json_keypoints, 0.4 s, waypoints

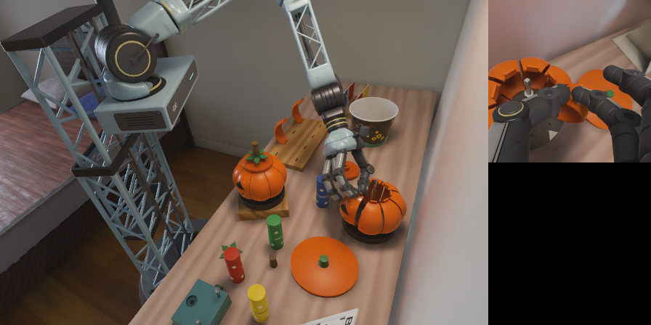R 678 -165 174, 25 -75 -62, -86 -47 22, 0, tips 0 -11 175, 30 51 178, 0 12 175, -30 50 178. Base. Camera 510 -794 818, -17 75 -64, 99 10 -14
{"arm": {"points": [648.2, -75.5, 247.9, 686.8, -160.4, 171.6, 669.7, -169.7, 176.0], "thumb": [0.0, -11.0, 174.8], "index": [30.3, 50.6, 178.3], "middle": [0.0, 12.2, 175.1], "ring": [-30.3, 50.3, 178.2]}, "base": [0.0, 0.0, 0.000]}

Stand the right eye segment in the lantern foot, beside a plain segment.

{"arm": {"points": [648.8, -77.6, 246.2, 687.5, -162.4, 170.1, 670.4, -171.8, 174.5], "thumb": [0.0, -3.7, 171.6], "index": [30.3, 51.4, 178.8], "middle": [0.0, 3.5, 172.0], "ring": [-30.3, 50.1, 178.3]}, "base": [0.1, 0.0, 0.000]}
